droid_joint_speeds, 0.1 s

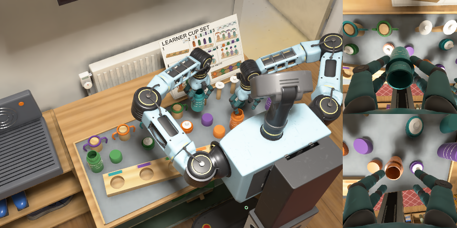R joints 104 50 -111 128 -88 78 -4, 361 -152 161, -1 -1 -100, -16 -99 1, 59, tips 19 -38 131, 19 38 131, -19 38 131, -19 -37 131. L joints 103 17 -101 90 -79 82 -21, 467 13 214, 2 -1 -100, -3 -100 0, 38, tips 19 27 130, 19 -27 131, -19 -28 131, -19 28 131. Torso joints 623. Base. Camera -360 518 1403, 54 -24 -81, -45 -89 -3

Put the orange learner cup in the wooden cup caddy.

[-0.03, -0.10, 0.02, -0.06, 0.01, -0.01, 0.04, 0.47, 0.000, 0.000, 0.000, 0.000, 0.000, 0.000, 0.000, 0.000, 0.000, 0.000, 0.000, 0.000, 0.02, 0.85, -0.12, 0.78, -0.19, -0.07, -0.13, 0.79, 0.000, 0.000, 0.000, 0.000, 0.000, 0.000, 0.000, 0.000, 0.000, 0.000, 0.000, 0.000, 0.000, 0.000, 0.000, 0.00]
